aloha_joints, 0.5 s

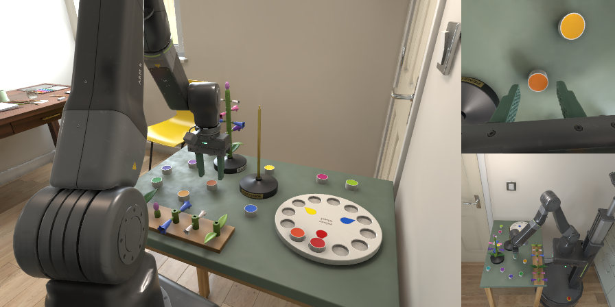R joints -24 41 97 0 42 14, 496 122 849, 0 0 -100, -17 99 0, 50. Torso joints 435. Base. Camera -90 -311 1258, 77 48 -43, 51 -86 -3
[-0.417, 0.711, 1.696, 0.003, 0.733, 0.242, 0.46, 0.435, 0.000, 0.000, 0.000]

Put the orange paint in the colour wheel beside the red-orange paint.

[-0.417, 0.766, 1.708, 0.003, 0.667, 0.242, 0.46, 0.435, 0.000, 0.000, 0.000]
